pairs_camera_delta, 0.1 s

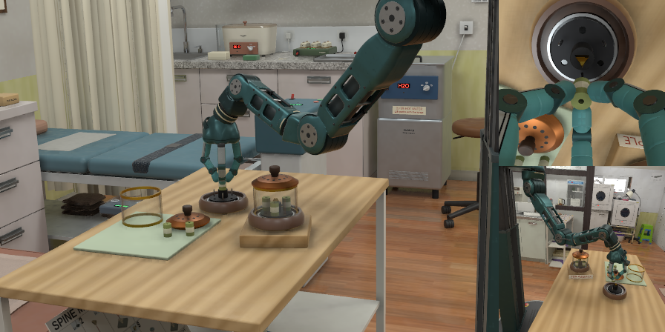R -68 29 1964, 2 97 25, 88 11 -47, 14, tips 0 -16 152, 13 7 152, -13 8 152. Base. Camera 1385, -4 -97 -24

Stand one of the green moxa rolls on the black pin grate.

position x=+0 y=+13 z=+3 rotation rx=+0.1 ry=+0.0 rz=+0.1 grip=-14 thumb thumb_x=+0 thumb_y=+8 thumb_z=-3 index index_x=-10 index_y=-6 index_z=-5 middle middle_x=+10 middle_y=-6 middle_z=-5 | base forward=+0 left=+0 turn_left=+0.0
